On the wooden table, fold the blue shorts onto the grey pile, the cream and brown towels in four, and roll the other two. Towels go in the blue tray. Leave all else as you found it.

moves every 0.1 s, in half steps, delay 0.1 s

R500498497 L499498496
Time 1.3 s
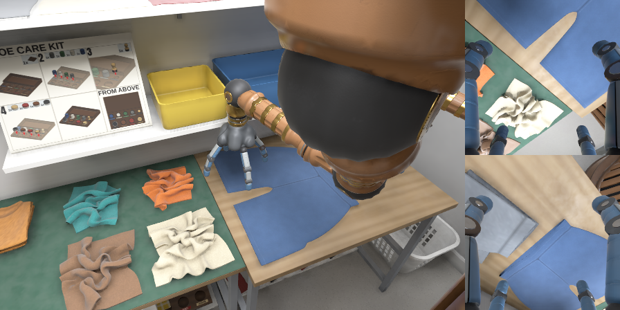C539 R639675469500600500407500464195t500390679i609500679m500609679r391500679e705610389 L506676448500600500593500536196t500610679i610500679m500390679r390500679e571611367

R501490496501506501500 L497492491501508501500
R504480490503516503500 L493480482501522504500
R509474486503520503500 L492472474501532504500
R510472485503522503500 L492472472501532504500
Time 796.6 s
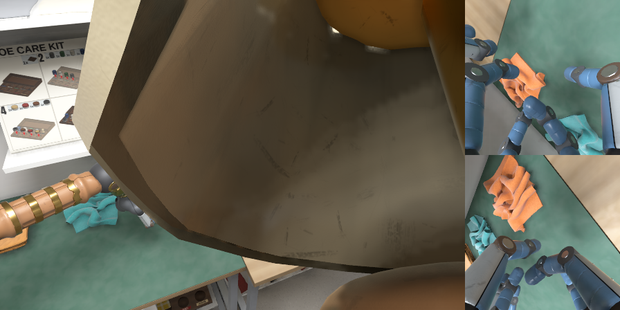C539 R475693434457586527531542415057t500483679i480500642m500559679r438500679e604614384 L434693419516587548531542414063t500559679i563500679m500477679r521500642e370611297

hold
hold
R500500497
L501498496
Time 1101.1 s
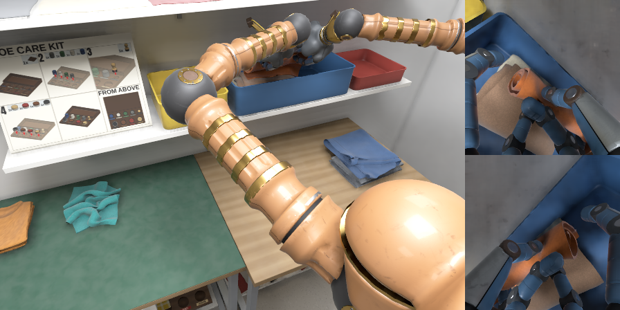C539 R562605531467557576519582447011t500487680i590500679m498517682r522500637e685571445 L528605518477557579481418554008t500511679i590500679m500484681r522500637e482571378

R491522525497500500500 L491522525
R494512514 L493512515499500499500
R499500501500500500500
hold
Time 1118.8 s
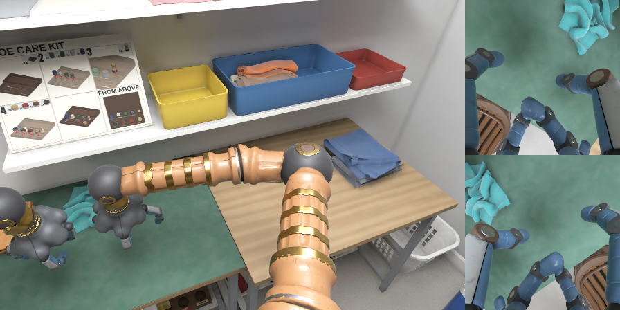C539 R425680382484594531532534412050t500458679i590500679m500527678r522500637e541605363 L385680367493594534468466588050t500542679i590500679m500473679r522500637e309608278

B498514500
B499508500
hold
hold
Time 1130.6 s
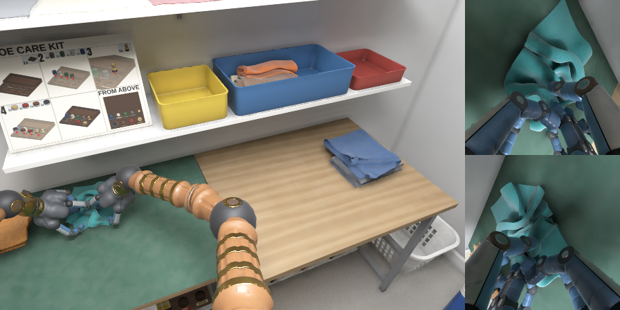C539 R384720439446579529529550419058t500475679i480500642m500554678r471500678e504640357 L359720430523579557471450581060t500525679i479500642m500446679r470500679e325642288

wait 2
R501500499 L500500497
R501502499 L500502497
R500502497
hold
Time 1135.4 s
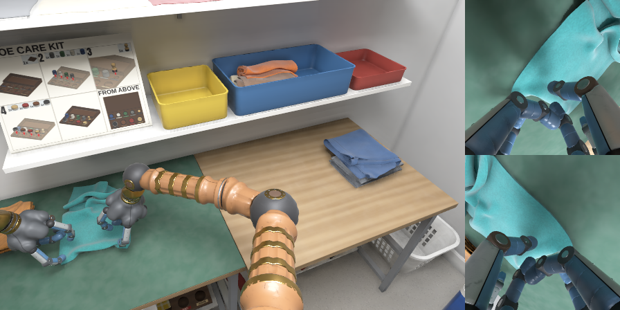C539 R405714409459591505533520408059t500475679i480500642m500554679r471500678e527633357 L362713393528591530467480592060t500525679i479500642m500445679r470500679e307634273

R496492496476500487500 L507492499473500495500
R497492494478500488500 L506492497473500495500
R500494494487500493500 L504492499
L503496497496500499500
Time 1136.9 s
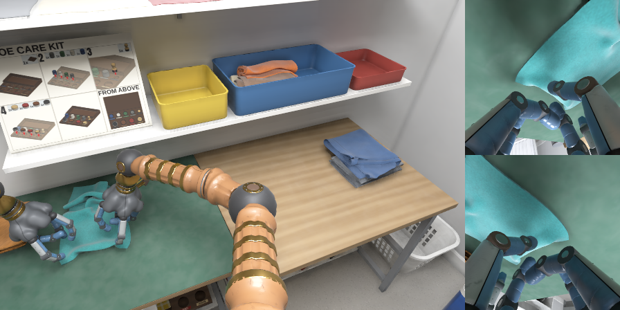C539 R405712408468594488534500406059t500475679i480500642m500554679r471500678e515630360 L363712393533594512467500594060t500525679i479500642m500445679r470500679e315631283

L500498497
Lm500509501r493500499
Lm500510500r491500501
Lm500510499r490500501
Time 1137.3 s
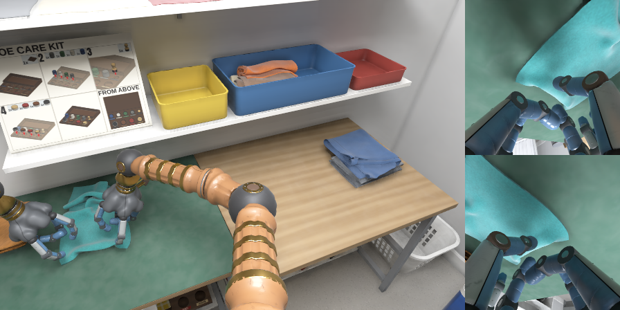C539 R405712408468594488534500406059t500475679i480500642m500554679r471500678e515630360 L363712393533594512467500594064t500537679i479500642m500454680r463500678e315631283

Lr490500501
Lr490500501
Lr489500501
Lr489500500
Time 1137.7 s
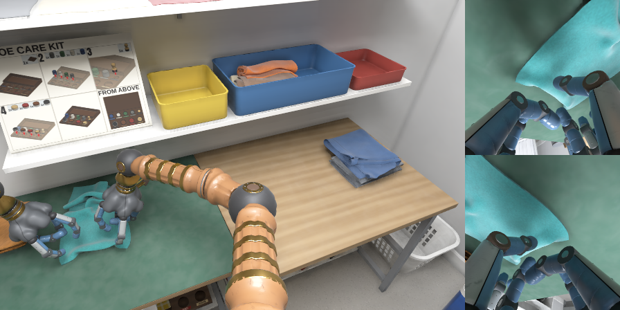C539 R405712408468594488534500406059t500475679i480500642m500554679r471500678e515630360 L363712393533594512467500594056t500537679i479500642m500462679r451500679e315631283

Lr489500500
Lr491500500
Lr495500500
Rt500487500m500492501r493500499
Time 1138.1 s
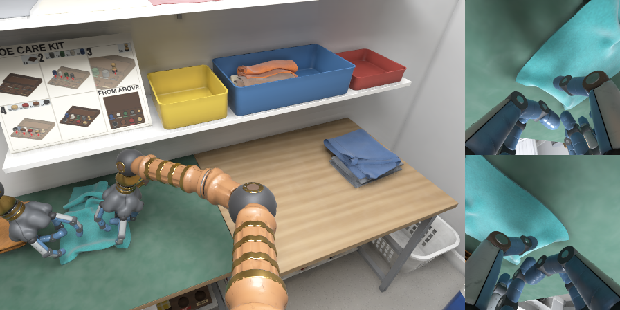C539 R405712408468594488534500406059t500475679i480500642m500554679r471500678e515630360 L363712393533594512467500594055t500537679i479500642m500462679r439500679e315631283

hold
Rt500490500m500492501r493500499
Rm500490500r491500501
Rm500490499r490500501
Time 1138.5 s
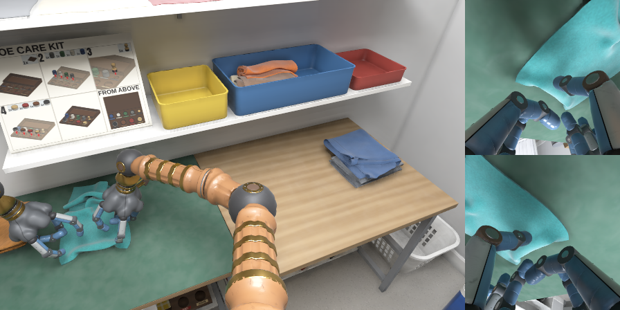C539 R405712408468594488534500406064t500463679i480500642m500547680r464500677e515630360 L363712393533594512467500594055t500537679i479500642m500462679r438500679e315631283

Rr489500501
Rr489500501
Rr489500501
Rr489500500
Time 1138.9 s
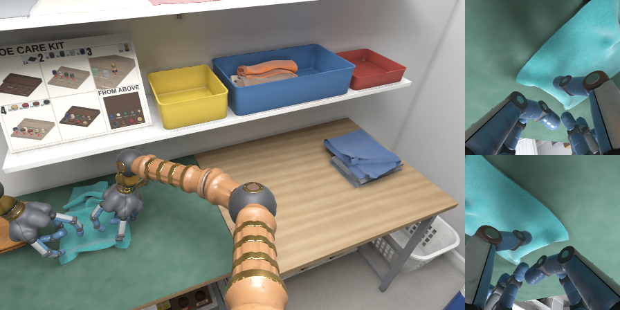C539 R405712408468594488534500406055t500463679i480500642m500538679r451500679e515630360 L363712393533594512467500594055t500537679i479500642m500462679r438500679e315631283

Rr489500500
Rr491500500
hold
hold
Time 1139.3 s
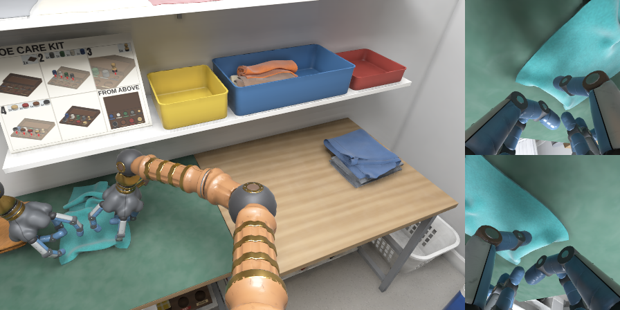C539 R405712408468594488534500406055t500463679i480500642m500538679r439500679e515630360 L363712393533594512467500594055t500537679i479500642m500462679r438500679e315631283

R500512500e484500501 L501512501
R497524503e477508500 L501524507
R496528504 L501530507
R496530504 L501528507
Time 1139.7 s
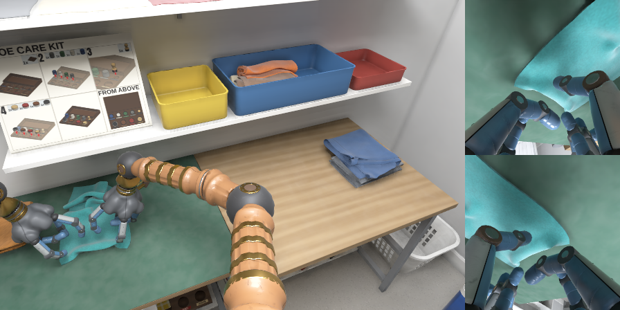C539 R404716408468594488534500406055t500463679i480500642m500538679r438500679e514630360 L363716394533594511467500594055t500537679i479500642m500462679r438500679e316632284

R496528504 L501528507
R497526503 L501528507e524510519
R497528503 L501528507
R497526503 L501524507
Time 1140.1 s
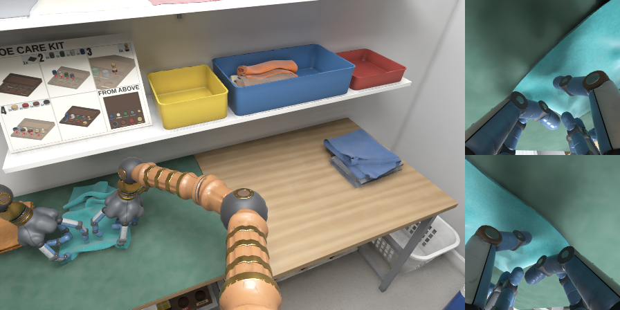C539 R403723410468594488534500406055t500463679i480500642m500538679r438500679e510634359 L363723396533594511467500594055t500537679i479500642m500462679r438500679e320635286

R499514501 L503514503
hold
R500498497 L500498497
hold
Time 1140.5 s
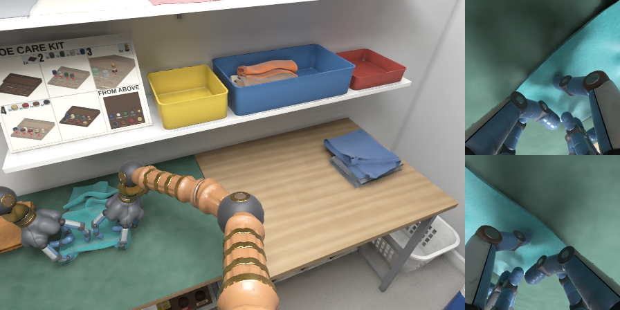C539 R403726410468594488534500406055t500463679i480500642m500538679r438500679e508636358 L363726397533594512467500594055t500537679i479500642m500462679r438500679e322637288

hold
R501500499 L500500497
R501502499 L500502497
hold
hold
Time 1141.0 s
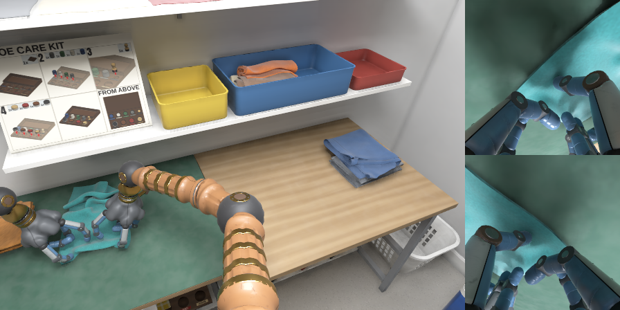C539 R402726410468594488534500406055t500463679i480500642m500538679r438500679e508636358 L363726397533594512467500594055t500537679i479500642m499463679r438500679e322637287

R500502497
L501502499
R501502499
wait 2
L501504499
hold
L500504497
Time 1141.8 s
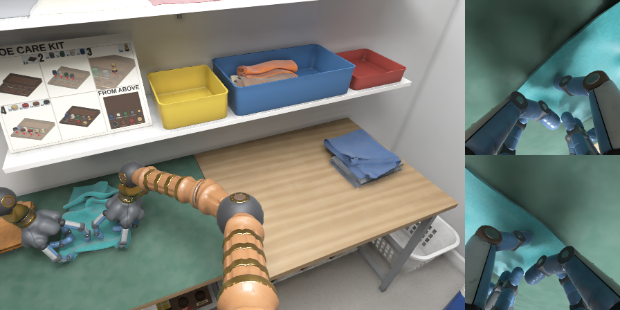C539 R403726410468594488534500406055t500463679i480500642m500538679r438500679e508637358 L363726397533594512467500594055t500537679i479500642m499462679r438500679e322637288

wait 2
Lt500489501m501507501
hold
Lt500487499
Lt500489498m501508500
Lm501509500
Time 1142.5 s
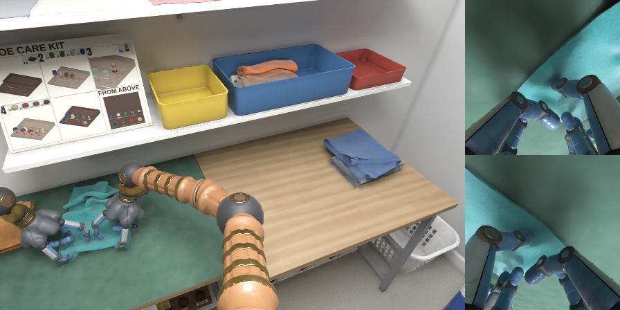C539 R403726410468594488534500406055t500463679i480500642m500538679r438500679e508637358 L363726397533594512467500594046t500530681i479500642m499464681r438500679e322637288

Lm501509499
Lt500498499m502511498
Lm502511497
hold
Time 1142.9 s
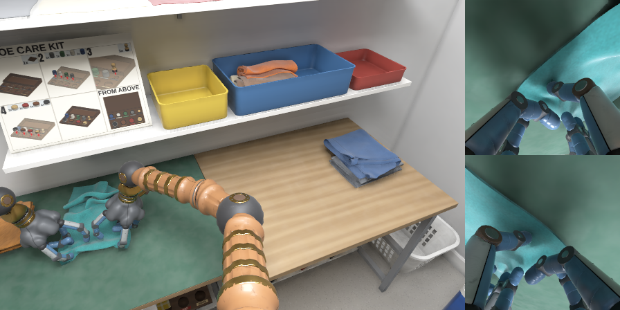C539 R403726410468594488534500406055t500463679i480500642m500538679r438500679e508637358 L363726396533594511467501594036t500523680i479500642m498467682r438500679e322637288

hold
Rt500507500m500492500
Rt500511501m500493501
Rt500512500
Rt500510499m501493501
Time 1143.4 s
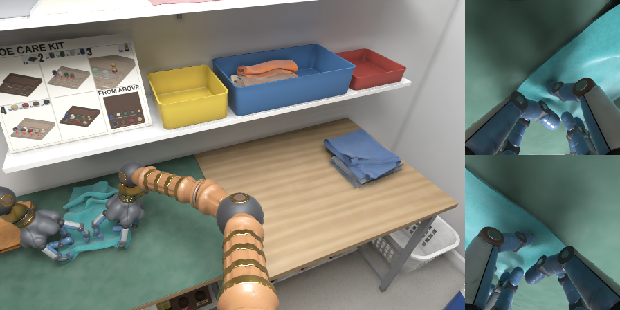C539 R403726410468594488534500406048t500468679i480500642m499536680r438500679e508637358 L363726396533594510467501594034t500523679i479500642m498469682r438500679e322637288

R499504499m501492500
Rm501491499
Rm501489498
Rm501489497
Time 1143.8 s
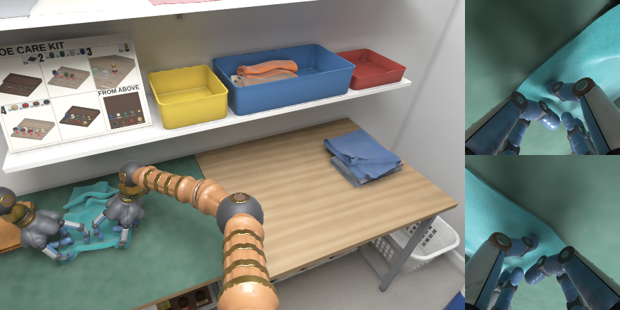C539 R403726410468594488534499406036t500477679i480500642m499533682r438500679e508637358 L363726396533594511467501594033t500523679i479500642m498470681r438500679e322637288

hold
hold
Lt500488499m502507500
Lt500485496m502513496
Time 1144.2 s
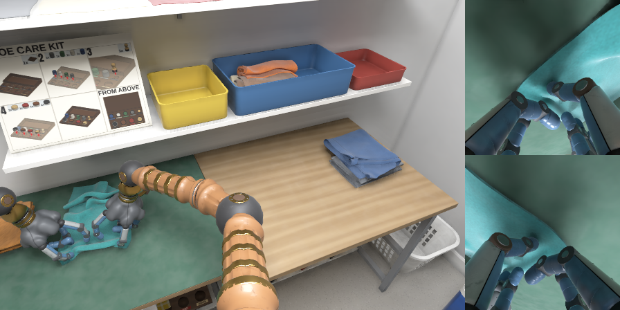C539 R403726410468594487534499406032t500478678i480500642m499529681r438500679e507637358 L363726396533594511467501594033t500523679i479500642m498470681r438500679e322637288

Lt500483494m502513495
Lt500480490m502515494
Lm502513495
Lm502512495
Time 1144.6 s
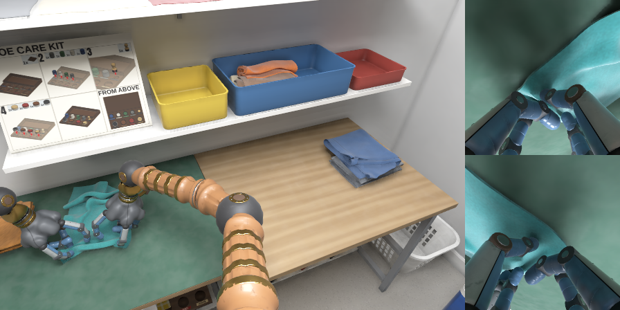C539 R403726410468594487534499406031t500478678i480500642m499529681r438500679e507637358 L363726397533594511467501594008t500505674i479500642m498478679r438500679e322637288

hold
Lm502513495
L503504500501500501500
hold
Lm501513494
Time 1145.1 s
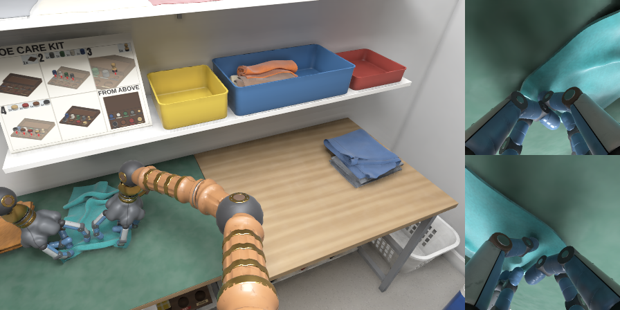C539 R403726410468594487534499406031t500478678i480500642m499529681r438500679e508637358 L363726397533594511467501594005t500503674i479500642m499478680r438500679e322637288

Lm501514494
Rt500510500m501492499
Rt500514497m501488496
Rt500516495m501487496
Rt500519490m501486494
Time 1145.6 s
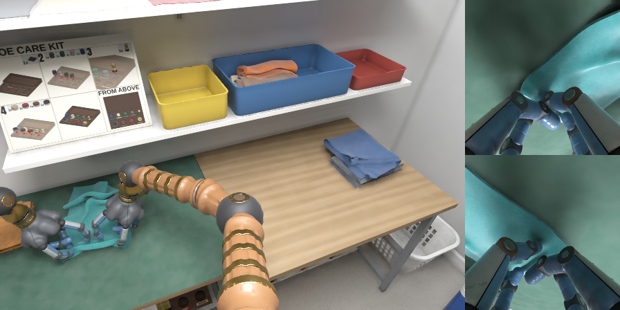C539 R403726410468594488534499406016t500489677i480500642m499524680r438500679e508637358 L363726397533594511467501594005t500503674i479500642m498479680r438500679e322637288

Rm501488495
Rm501488495
hold
hold
Rm501487494
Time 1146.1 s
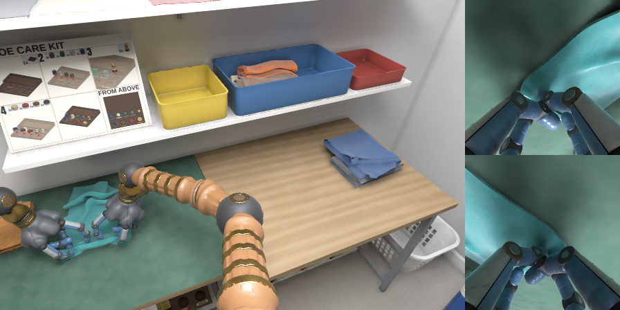C539 R403726410468594488534500406001t500498673i480500642m499518678r438500679e508637358 L363726397533594511467501594005t500503674i479500642m498479680r438500679e322637288

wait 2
R501486496503500500500 L503488497504500501500
R503472492504500501500 L502472493506500503500
R504464490504500501500m501487493e516482504 L503462489506500503500m502514493
R506462489504500501500e516480504 L504458487504500501500
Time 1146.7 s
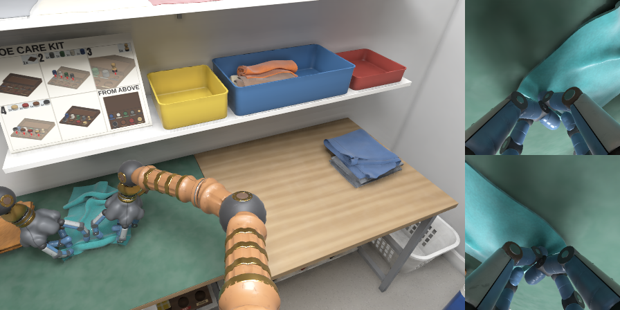C539 R403724410467594490534501406000t500498673i480500642m499517678r438500679e510636358 L363724396532594513467499594004t500503674i479500642m498480679r438500679e320636286

R507462485504500501500e516484504 L504460484504500501500
R506464483e516486502 L507464482503500500500
R506464483501500501500 L507466479503500500500
R507466482501500501500 L506466480503500500500e485482490
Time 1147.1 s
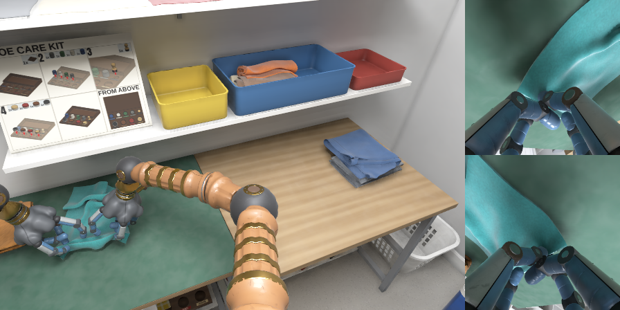C539 R404716407467594493534505406000t500498673i480500642m499517678r438500679e516631359 L364715393530594516466495594004t500503675i479500642m498480679r438500679e314632282

R506466480503500500500 L506464480503500500500
R506466483504500501500 L507466482
R503478489 L504480487
hold
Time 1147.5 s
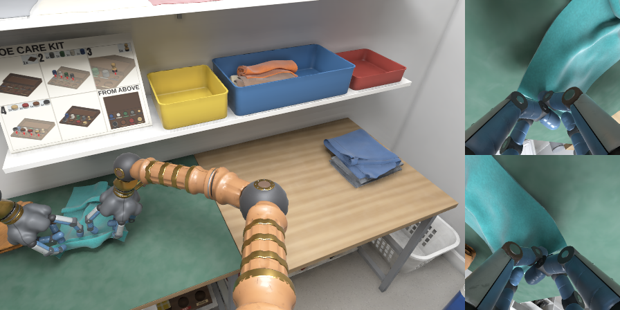C539 R405708403466594495533508406000t500498673i480500642m499517678r438500679e522627360 L365708389530594518466493594004t500503675i479500642m498480679r438500679e310628278

hold
hold
hold
R503498497
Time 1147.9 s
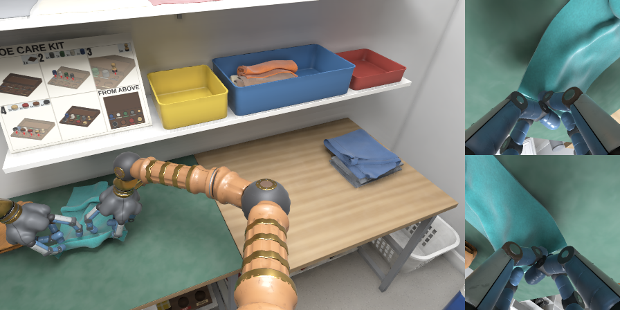C539 R405708403466594495533507406000t500498673i480500642m499517678r438500679e522627360 L365708389530594517466493594004t500503675i479500642m498480679r438500679e310628278

hold
L501498499
hold
hold
R506478486 L506478486
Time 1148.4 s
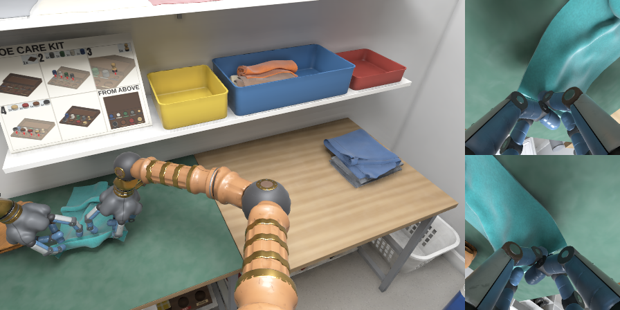C539 R405708403466594495533507406000t500498673i480500642m499517678r438500679e522627360 L365707389530594517466493594004t500503675i479500642m498480679r438500679e310628278

R509460475e516480502 L509460475501500501500
R512452472e514476503 L510452470
R510454470e511476503 L510452470
R512454472 L512454472
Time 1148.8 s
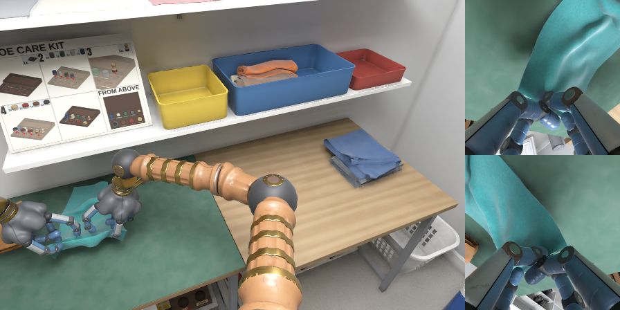C539 R407701399465594495533508406000t500498673i480500642m499517678r438500679e526623360 L367701385529594518466492594004t500503675i479500642m498480679r438500679e306625275

R510456473 L510456473
R510456473 L510456473e490478493
R512454472 L512454472e490474493
R510450470 L512452469e489480489
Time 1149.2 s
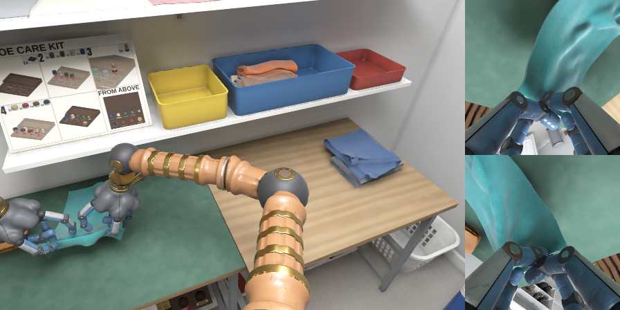C539 R409691393465594496533508406000t500498673i480500642m499517678r438500679e531618360 L369691379529594518466492594004t500503675i479500642m498480679r438500679e303620272

R510450468 L512450466e490482490
R512452466 L512448466e490478490
R512450466 L510450468e492478491
R512450466 L512452466e493478493
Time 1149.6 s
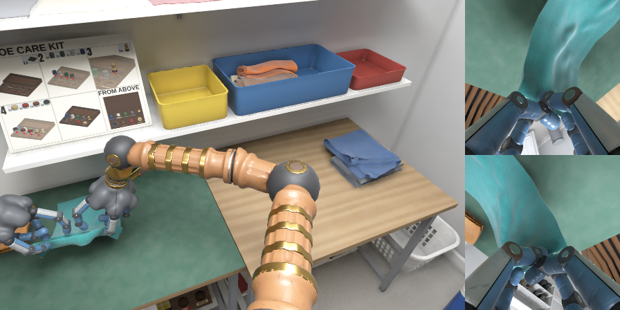C539 R411680387465594496533508406000t500498673i480500642m499517678r438500679e536612359 L371680372529594518466492594004t500503675i479500642m498480679r438500679e299614268

R513450468 L513450468e493472493
R513450468 L512450466
R512450466 L512448466
R510450468 L513448468
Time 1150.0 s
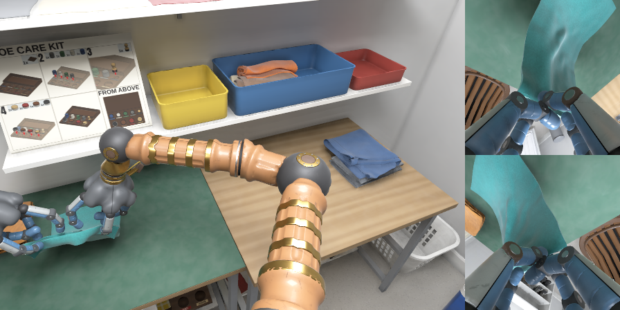C539 R414669379465594496533508406000t500498673i480500642m499517678r438500679e540606358 L374669365529594518466492594004t500503675i479500642m498480679r438500679e297608264

R512450466e507472499 L510450468
R513452465e509470497 L512452466e500490500
R512450466e510474496 L515452463e493476490
R513452465e509478497 L513452465e493464484
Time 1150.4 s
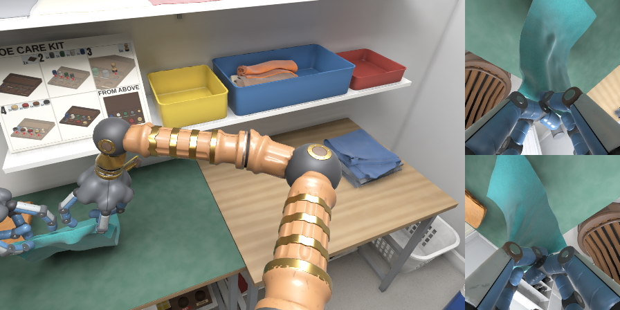C539 R417658372465594496533508406000t500498673i480500642m499517678r438500679e544600357 L376658358529594518466492594004t500503675i479500642m498480679r438500679e295603261

R513450465e509478497 L513450465501500499500e496468487
R513454462500500500500e507478496 L513452465
R512452463e511476494 L512452463500502500500
R513452465500498500500e509474494 L512452463
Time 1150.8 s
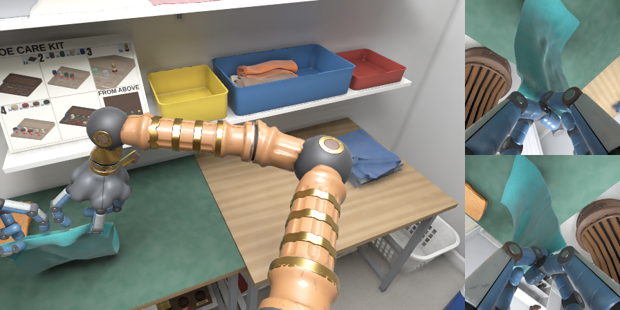C539 R419648364465594496533508406000t500498673i480500642m499517678r438500679e547594356 L379647351530593519466492594004t500503675i479500642m498480679r438500679e293596257

R513450465500498500500 L513450465500500500500
R510448468500500500500 L513448468501500501500
R509448472501500501500 L510448470
R510446473e504470493 L510446473503500500500e500470492
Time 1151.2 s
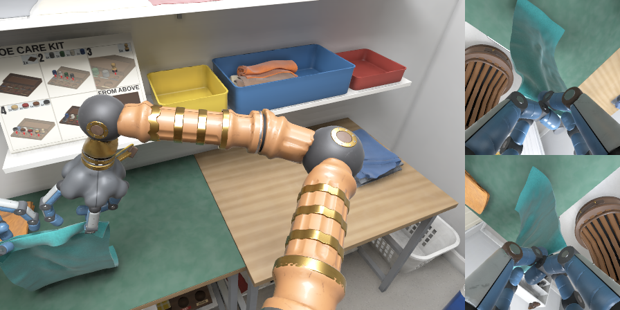C539 R422637357465594497533509406000t500498673i480500642m499517678r438500679e549587354 L382636343529594520466490594004t500503675i479500642m498480679r438500679e292590254

R510446473503500500500e504464493 L510446473e502468490
R510446470e502470493 L509444472e502472493
R510446470501500501500e502474493 L509446472501502501500e503474494
R510446473501498501500e502472493 L510446473e504470493
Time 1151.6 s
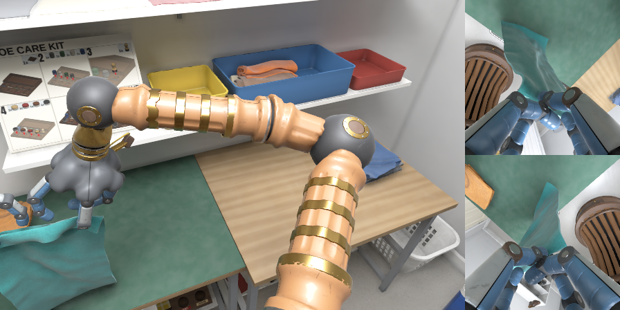C539 R424625351464593499533512406000t500498673i480500642m499517678r438500679e551580352 L384624337529593522466489593004t500503675i479500642m498480679r438500679e292583251

R510446473 L512446475503500500500
R510446473501500501500 L510446473
R509450475503500500500 L509450475501500501500
R506468483e499480496 L506468483
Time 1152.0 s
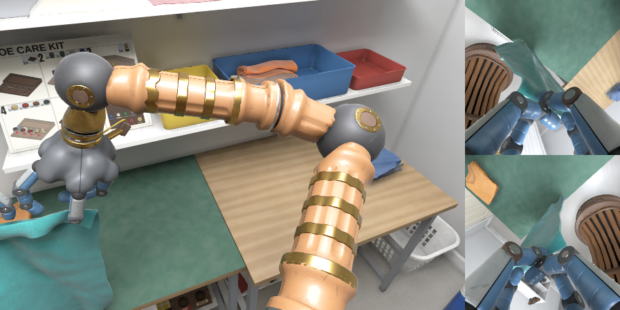C539 R426613346463593500533514407000t500498673i480500642m499517678r438500679e553573350 L386612332528593524466486593004t500503675i479500642m498480679r438500679e292576248

hold
L501500499
hold
hold
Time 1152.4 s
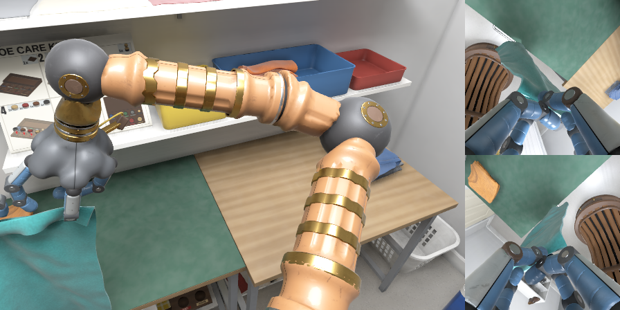C539 R427609344464593501534514407000t500498673i480500642m499517678r438500679e553570349 L386609330528593524467486593004t500503675i479500642m498480679r438500679e292574248

hold
L503496494
R501498496
hold
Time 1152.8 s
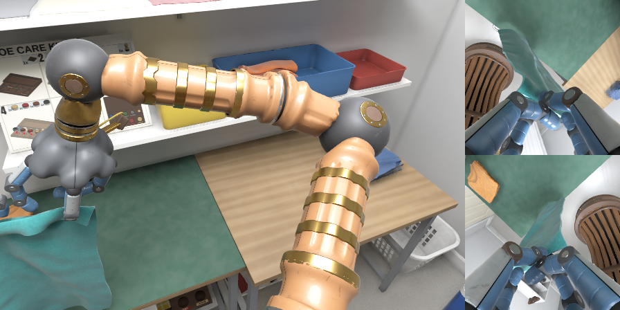C539 R427609344464593501534514407000t500498673i480500642m499517678r438500679e553570349 L387608330528593524467486593004t500503675i479500642m498480679r438500679e292574248

hold
hold
R503498497
hold
